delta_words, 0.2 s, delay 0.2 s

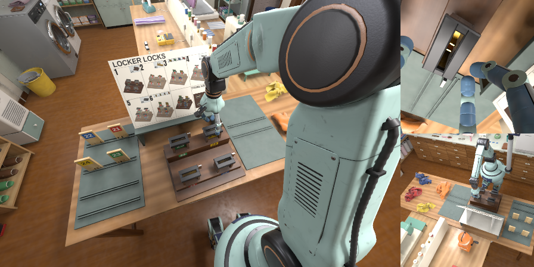R 46 517 421, -1 100 0, -36 0 93, 49, tips 0 -73 147, 10 6 147, -10 7 147. Base. Camera 715, 0 83 56, 100 0 0

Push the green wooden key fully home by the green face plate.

R up 14 tipaway 0 close 1t500501500i500500500m499499500
